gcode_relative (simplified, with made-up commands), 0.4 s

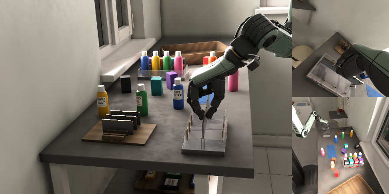R 413 364 92, 5 -6 -100, 100 -7 6, 0, tips 20 47 148, 31 65 150, 8 65 149, -13 52 67. Base. Camera 393 1310 482, 18 -92 -34, -98 -17 -6

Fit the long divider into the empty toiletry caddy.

G91 G1 X0.4 Y2.9 Z-5.8 A0.1 B0.0 C0.0 S0.0
